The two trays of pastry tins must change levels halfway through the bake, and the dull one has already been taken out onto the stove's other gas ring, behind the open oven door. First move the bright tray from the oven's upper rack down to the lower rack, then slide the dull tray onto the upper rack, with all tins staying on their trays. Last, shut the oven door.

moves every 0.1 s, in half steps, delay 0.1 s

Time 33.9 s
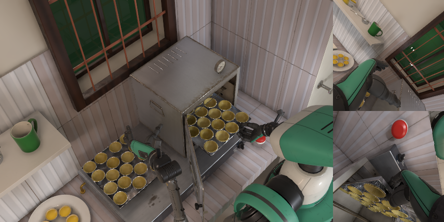C550 R557867531409496540498600505000t516540621i520552623m504551623r489551620l473549607e656843446 L460760450508518598599485495096t515512623i521394624m504394625r487393622l472396602e500827372

R447504553i500482491m501491495
R456508547
R465514537501500503500
R476516525m500489494r500493496l500499500
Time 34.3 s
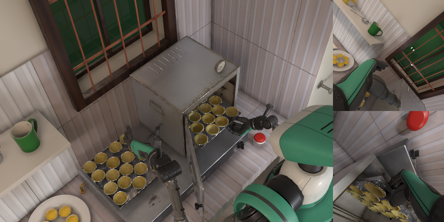C550 R548869541409496541498600505000t516540621i520552623m505552623r489551620l473549607e647845457 L460760450508518598599485495096t515512623i521394624m504394625r487393622l472396602e500827372

R485518514499500502500
R495516507
R499512502498500503500m498488493l500501500
R500508500
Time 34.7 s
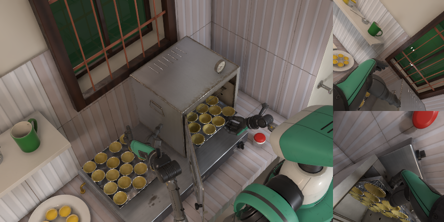C550 R546873544409498541500600503000t516540621i520552623m506551623r487551620l473549608e644845459 L460760450508518598599485495096t515512623i521394624m504394625r487393622l472396602e500827372

hold
R501500498m502493496l500499499
hold
hold
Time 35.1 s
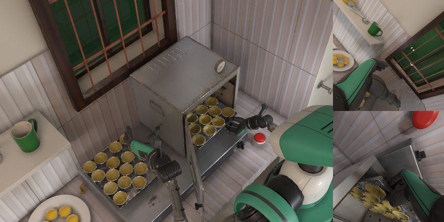C550 R546874544409499540500600503000t516540621i519552623m503552623r487551620l473549607e644845460 L460760450508518598599485495096t515512623i521394624m504394625r487393622l472396602e500827372

Rm501491496l500499500
Rm501491495
R499498497500500500500t500511496i500492496m501496498r501497499
Rt500499500i500500501m501500500r500501500l500500499
Ri500501500m500501500l500501500
